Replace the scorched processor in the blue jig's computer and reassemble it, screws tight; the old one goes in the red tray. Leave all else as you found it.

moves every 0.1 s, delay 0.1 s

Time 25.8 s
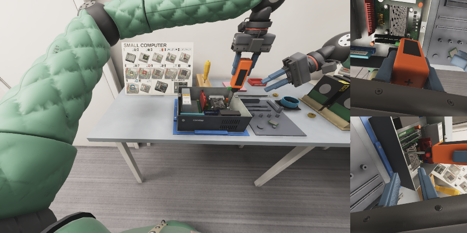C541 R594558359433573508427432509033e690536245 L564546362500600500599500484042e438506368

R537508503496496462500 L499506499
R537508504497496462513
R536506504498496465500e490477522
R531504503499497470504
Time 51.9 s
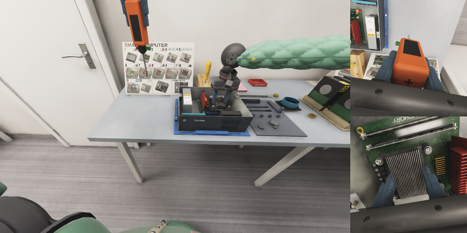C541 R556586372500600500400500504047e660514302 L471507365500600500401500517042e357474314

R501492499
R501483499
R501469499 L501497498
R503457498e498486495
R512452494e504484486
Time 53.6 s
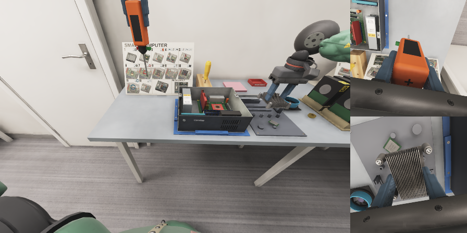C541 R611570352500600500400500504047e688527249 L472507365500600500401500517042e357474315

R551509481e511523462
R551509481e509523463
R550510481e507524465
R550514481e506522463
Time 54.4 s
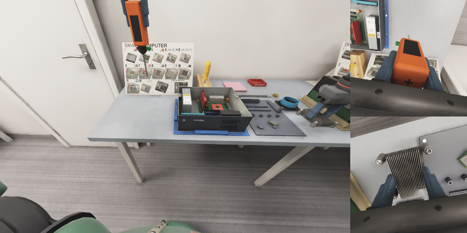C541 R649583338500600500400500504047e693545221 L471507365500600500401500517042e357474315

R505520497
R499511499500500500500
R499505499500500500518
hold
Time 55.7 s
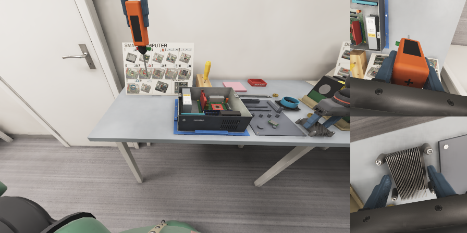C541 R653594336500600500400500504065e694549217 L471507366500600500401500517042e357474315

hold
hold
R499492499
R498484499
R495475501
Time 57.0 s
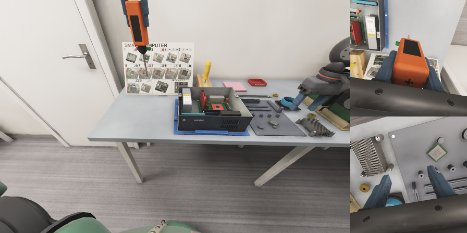C541 R626575346500600500400500504065e691532241 L472507365500600500401500517042e357474315

R449488516
R450488517e484476546
R449488517500500500503e481474547
R448487517e479475547
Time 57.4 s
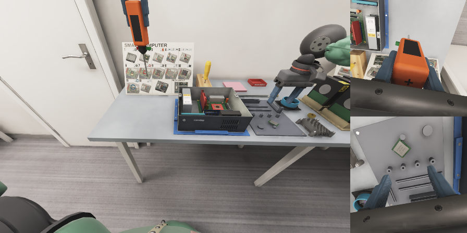C541 R608571353500600500400500504065e687525255 L472507365500600500401500517042e357474315

R448488517e477477547
R449488517e475480547
R448488517e472479547
R448490517e471482546
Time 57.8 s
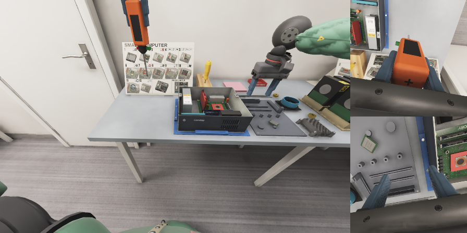C541 R588567360501600500400501504068e678515273 L472507365500600500401500517042e357474315

R449492518e469484545
R452502516e470490543
R455512515e471495541
R464528511e477506536
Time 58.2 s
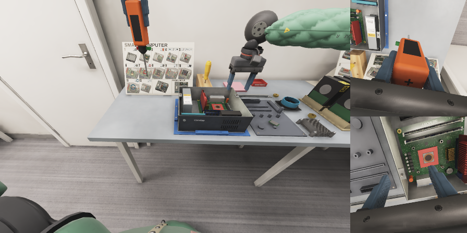C541 R567565368501600499400501504068e666507290 L472507365500600500401500517042e358474315

R476540507501500501500e485513527
R489546503
R497546500
R501539499
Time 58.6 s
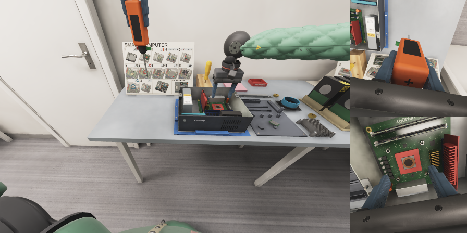C541 R556579372500600500400500505068e660511301 L472507365500600500401500517042e358474314

R501527499e499514508
R500514499
R500507499
hold
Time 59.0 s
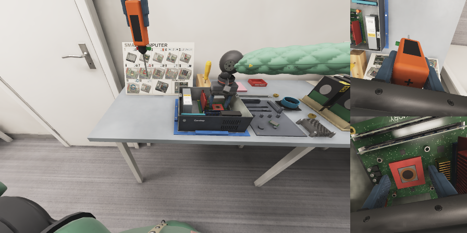C541 R556593372500600500400500504068e660516303 L472508365500600500401500517042e357474314

hold
R500498499500500500482
hold
hold
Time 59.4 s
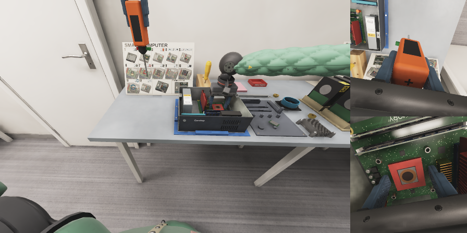C541 R556593372500600500400500504056e660517304 L472508365500600500401500517042e357474314

hold
hold
R500495499
R500492499500500500497
R500490499
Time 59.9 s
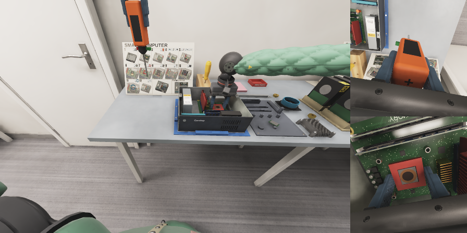C541 R556593372500600500400500504053e660517303 L472508365500600500401500517042e357474314

R500491499
R500493499
hold
hold
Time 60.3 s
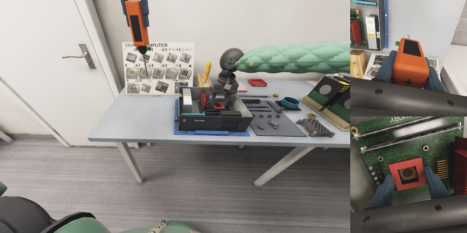C541 R556590372500600500400500504053e660516303 L472508365500600500401500517042e358474314

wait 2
R501499499
hold
R502499498
R501499498
hold
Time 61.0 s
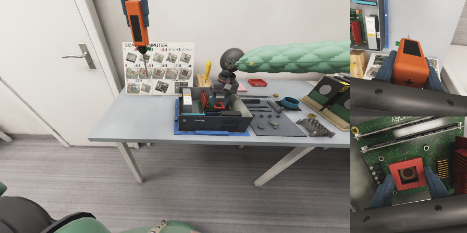C541 R556590372500600500400500504053e660516303 L472508365500600500401500517042e358474314

hold
R500493500
R501485501
R502473505e496490500
R504464511e494487500
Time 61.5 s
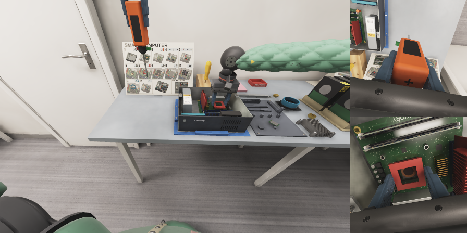C541 R557586372500600500400500504053e660513302 L472508365500600500401500517042e357474314

R507460522e492488503
R511463532e490492508
R514470542e487495513
R516478545e486499516
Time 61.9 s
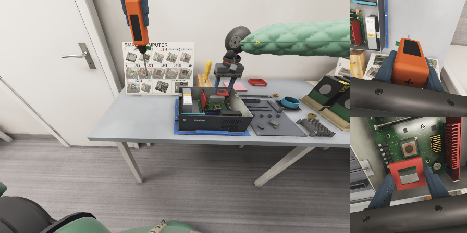C541 R559573381500600500400500504053e658509302 L472507365500600500401500517042e358474314

R517482548e484501518
R516486548e482502520
R517493548e481505522
R516501547e481509524
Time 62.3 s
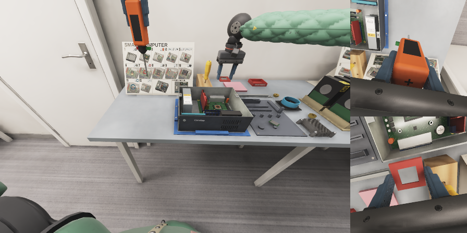C541 R566565400500600499400500504053e653508308 L472507365500600500401500517042e358474314

R515514542e482513524
R512528534
R508542521
R504549509
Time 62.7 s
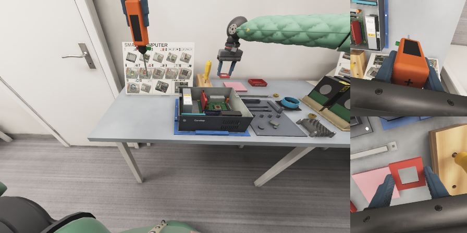C541 R573573419500600499400500504053e647514317 L472507365500600500401500517042e358474314

R501549502
R501543499e498521509
R500532499
R500520499
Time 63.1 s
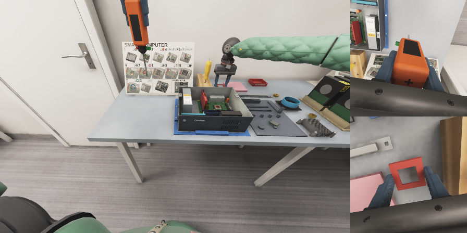C541 R573592421500600500400500504053e647522319 L472507365500600500401500517042e357474314

R500511499
R500505499501500500515
hold
hold
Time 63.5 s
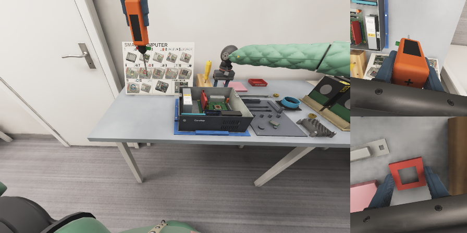C541 R573597421500600501400500504053e648523319 L472507365500600500401500517042e357474314

hold
hold
hold
R501493499
R501485499
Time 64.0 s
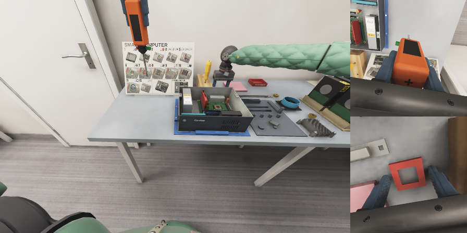C541 R573597421500600500400500504068e648523319 L472507365500600500401500517042e357474314

R500472499
R500460498
R499450497e493481500
R498448493500500500497e493478498
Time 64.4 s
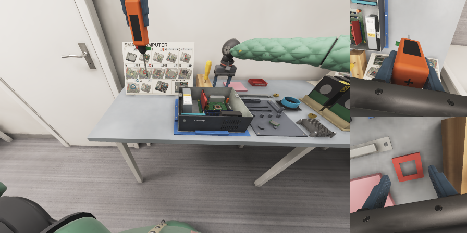C541 R573587421500600501400500504068e648520318 L472507365500600500401500517042e357474314

R495451483
R492461472500500500488
R488475461
R485487453499500500493e511494486
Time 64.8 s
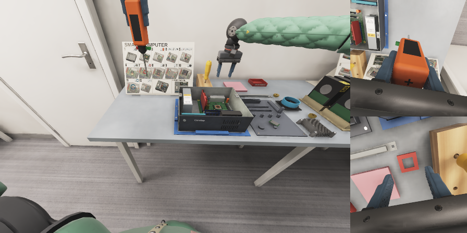C541 R571567413500600501400500504056e650509311 L472507365500600500401500517042e358474314

R484499449e512497486
R483505448499500500492e512499487
R484511449e512503489
R484515450500500500493e511506491
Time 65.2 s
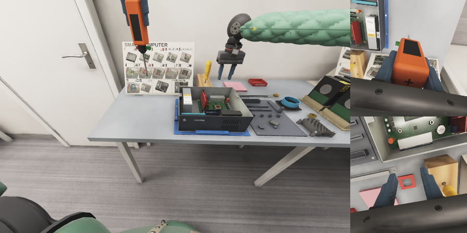C541 R564567395500600500400500504041e654507306 L472507365500600500401500517042e358474314

R485523454e510509494
R487531459e507512498
R491538470499500501500e505516502
R494541481e503519506
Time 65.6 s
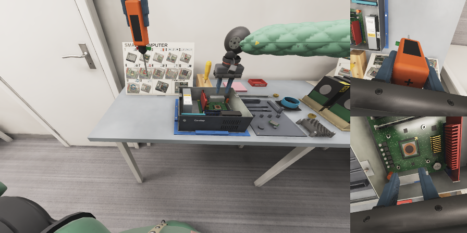C541 R558576377501600501400501504034e659510302 L472507365500600500401500517042e358474314

R497537490e501518508
R499525496
R500515498
R500506499
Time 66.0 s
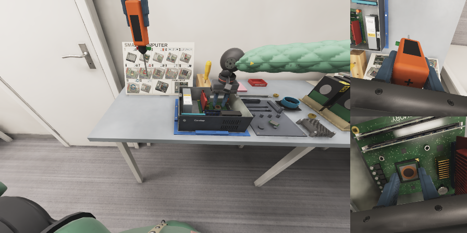C541 R556591372500600500400500504034e660515303 L472508365500600500401500517042e358474314

R500500499
R500500499500500500492
hold
hold
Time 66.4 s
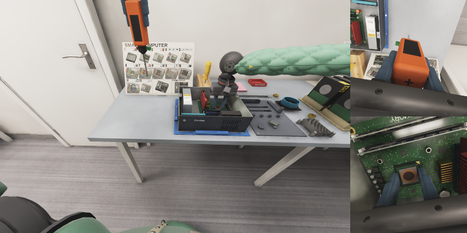C541 R556593372500600500400500504034e660516303 L472507365500600500401500517042e358474314

hold
hold
R500496499
R500491499
R500488499
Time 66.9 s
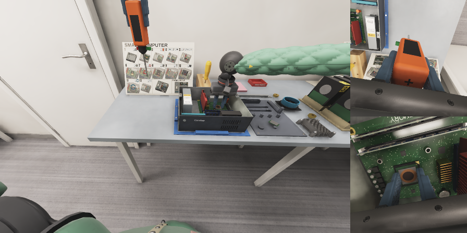C541 R556592372500600500400500504029e660516303 L472508365500600500401500517042e358474314

R500488499
R501491499
hold
hold
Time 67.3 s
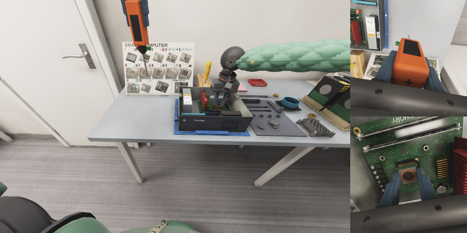C541 R556589372500600500400500504029e660515303 L472507365500600500401500517042e358474314

hold
R500493499
R500485499
R501471501e497488498
R505461503
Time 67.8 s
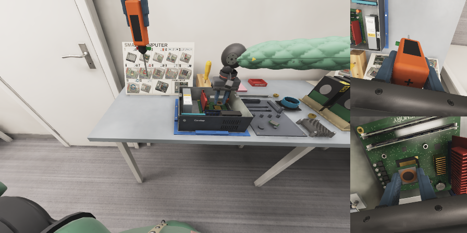C541 R556585372500600500400500504029e660514302 L472507365500600500401500517042e358474314

R513457510500504500500
R523463517500508500500
R533475526500516500500e503496494
R539488531500522500500e503498495
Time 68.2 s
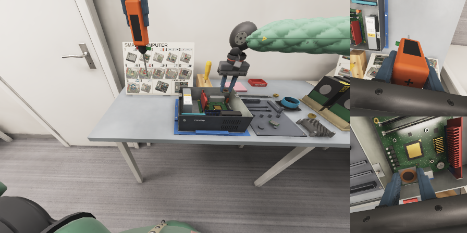C541 R563569377500600500401500512029e661509298 L472507365500600500401500517042e358474314

R542499533500523500500
R542505533501521500500
R542508533501521499500
R542509533500521499500
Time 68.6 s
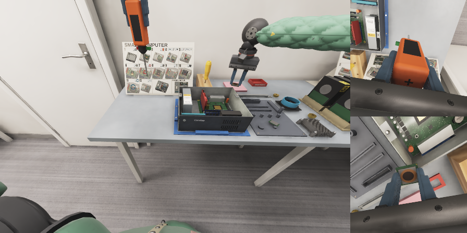C541 R580570391499600500409500542029e663509295 L472507365500600500401500517042e358474314

R541509534500520500500e497507508
R540508533501519500500
R541507534501520499500
R541508532500520499500
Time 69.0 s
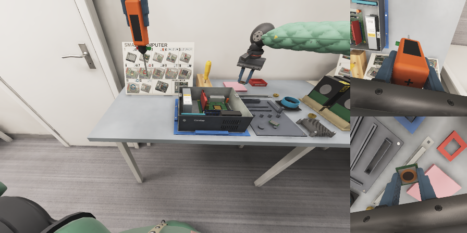C541 R598574405500600500425500567029e664512296 L472507365500600500401500517042e357474314

R542509533501520500500
R541509533501520500500e490508517
R541508533501520499500e487507520
R541507534500520499500e485509522
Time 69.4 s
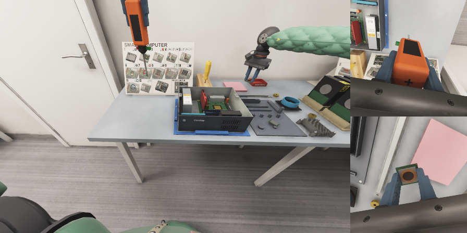C541 R617578420500600500451500587029e661515301 L472507365500600500401500517042e357474314

R541508534500520500500e484512524
R540508533501520500500
R540508533501520499500
R539509532501520499500
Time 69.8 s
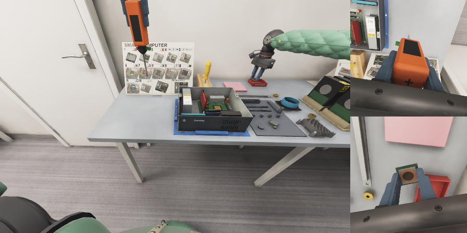C541 R633582433499600500475500597029e658518307 L472508365500600500401500517042e357474314

R536507530501518499500
R533506527500516499500
R524504520500512499500
R513502512501507500500
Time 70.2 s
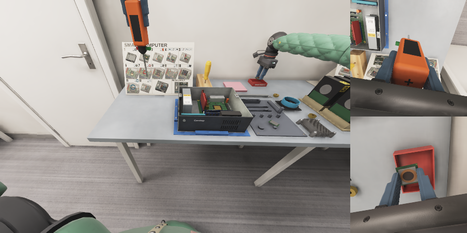C541 R649586445500600499501501600029e648524318 L472508365500600500401500517042e357474314

R506499505501503500500
hold
hold
hold
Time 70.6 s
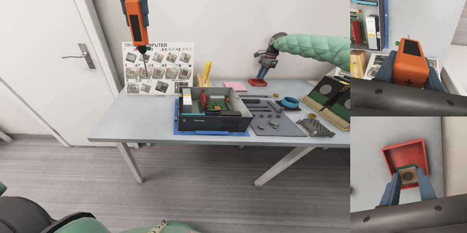C541 R650586447500600500504500600029e647525319 L472507364500600500401500517042e357474314

hold
hold
R499498499
R498498499
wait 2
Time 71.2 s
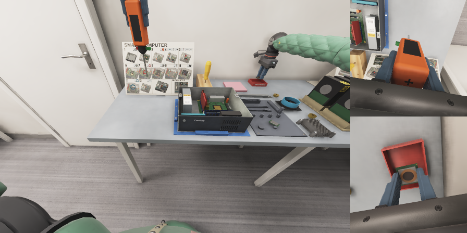C541 R650586447500600500504500600029e647525319 L472508364500600500401500517042e357474314

hold
R500502498
R499508498500501500500
R499516498
R499520499
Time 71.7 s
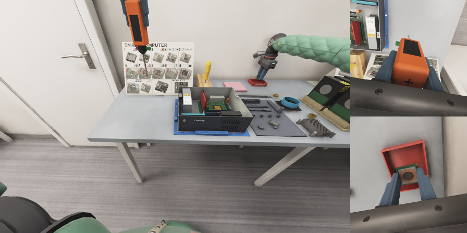C541 R650588447500600500504500600029e648526319 L472508364500600500401500517042e357474314

R500517499e492512509
R499511499
R499505498
R499503498500500500505
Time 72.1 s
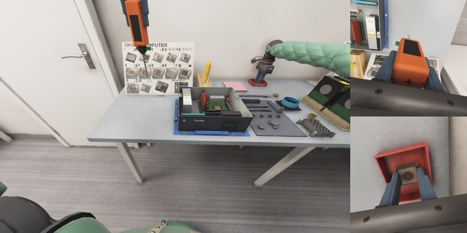C541 R650596447500600500504500600029e648529320 L472508364500600500401500517042e357474314

hold
hold
hold
hold
hold
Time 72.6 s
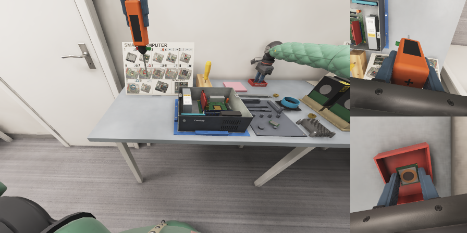C541 R650597447500600500504500600034e648529320 L472508365500600500401500517042e357474314

R499493499
R499486498
R498475496
R497469491501501500500
R492469478501505500500
